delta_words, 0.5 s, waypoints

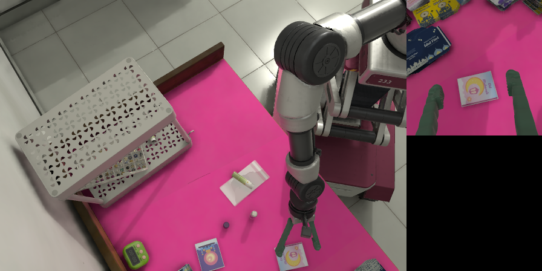R 271 1085 55, 9 82 -56, -99 -1 -16, 96. Camera 1632, 0 94 35, 100 0 0

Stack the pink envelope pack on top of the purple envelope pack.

R right 7 down 73 near 12 tipnear 5 ccw 3
